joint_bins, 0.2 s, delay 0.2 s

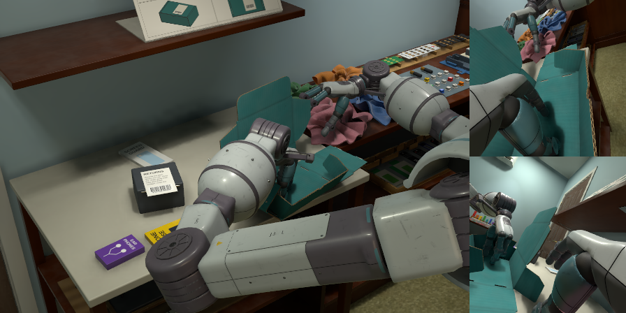R joints 76 26 -18 58 110 -85 -70, 857 -194 891, 0 69 -73, 21 71 67, 83, tips 22 6 154, 30 110 155, 6 110 155. L joints 89 42 -70 108 61 -58 11, 709 36 823, 1 0 -100, -63 78 -1, 29, tips 21 -24 153, 22 -92 155, 9 -55 93. Torso joints 400. Base. Camera -287 881 1732, 70 -48 -52, -57 -82 -2

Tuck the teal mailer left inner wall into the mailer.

117 145 124 165 110 142 159 185 128 127 127 128 128 127 128 129 129 128 128 128 128 128 128 128 70 128 128 128 128 128 128 128 128 128 128 128 128 128
